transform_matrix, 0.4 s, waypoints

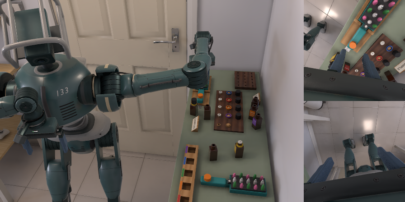R 288 20 242, 0 0 -100, 0 -100 0, 110. L -225 602 141, 0 -1 -100, -16 99 -1, 42. Base. Camera 976 415 952, -79 -4 -61, 1 100 -7
right matrix: 1.000 0.000 0.000 0.288 0.000 -1.000 0.000 0.020 0.000 0.000 -1.000 0.242; gripper: 0.110
left matrix: -0.987 -0.163 0.002 -0.225 -0.163 0.987 -0.005 0.602 -0.001 -0.006 -1.000 0.141; gripper: 0.042
base: 0.000 0.000 0.000

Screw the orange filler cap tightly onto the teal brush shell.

done
